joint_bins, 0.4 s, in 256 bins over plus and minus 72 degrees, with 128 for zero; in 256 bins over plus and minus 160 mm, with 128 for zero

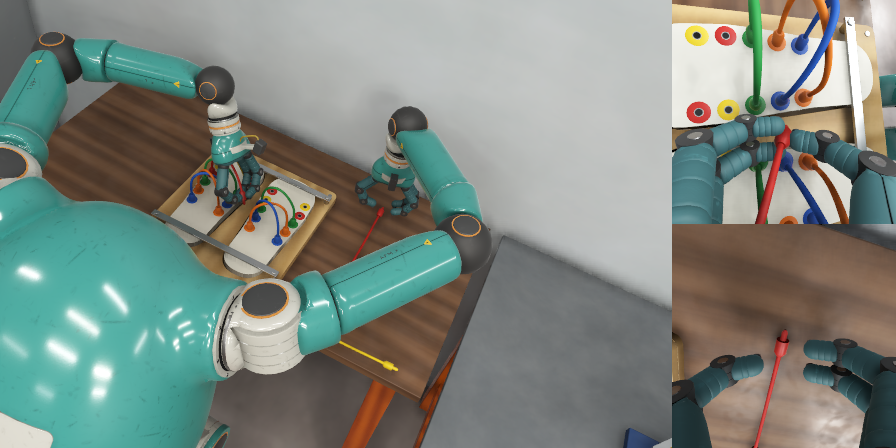R joints 114 68 -80 85 -83 86 -65, 594 -251 805, -1 -2 -100, 30 -95 1, 32, tips 0 -26 129, 12 24 130, -12 24 131. L joints 109 57 -67 112 -71 71 -107, 420 -2 841, -22 -43 -88, -98 11 19, 2, tips 0 12 129, 12 -8 131, -12 -5 130. Torso joints 330. Base. Camera -280 -398 1752, 62 17 -76, 43 -89 15

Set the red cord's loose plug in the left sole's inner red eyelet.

128 128 128 128 128 128 128 66 128 128 128 128 128 128 128 128 128 143 119 119 109 126 143 163 0 128 126 128 128 129 128 128 128 128 128 128 128 128
